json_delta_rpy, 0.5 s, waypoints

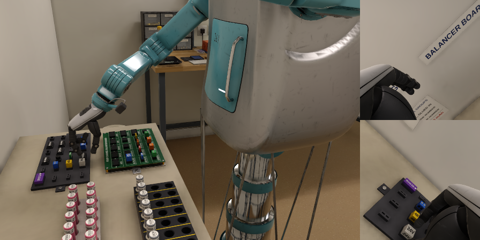R 466 -143 61, 0 1 -100, 100 -1 0, 11, tips 15 28 125, 15 65 126, 6 43 74. L 517 -36 506, 0 0 -100, -100 0 0, 96, tips 15 12 123, 21 -106 124, 4 -106 125. Base. Camera 397 654 476, -23 -89 -39, -97 25 0

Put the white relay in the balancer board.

{"right": {"position": {"x": 14.4, "y": -2.2, "z": -26.0}, "rotation": {"roll": -0.5, "pitch": 0.1, "yaw": 0.0}, "grip": 0.12, "thumb": {"thumb_x": -0.1, "thumb_y": 0.1, "thumb_z": 0.0}, "index": {"index_x": -0.1, "index_y": -0.3, "index_z": 0.0}, "middle": {"middle_x": -0.1, "middle_y": 0.1, "middle_z": -0.1}}, "left": {"position": {"x": -0.2, "y": -0.2, "z": 0.3}, "rotation": {"roll": 0.0, "pitch": -0.1, "yaw": 0.0}}, "base": {"forward": 0.0, "left": -0.1, "turn_left": 0.0}}
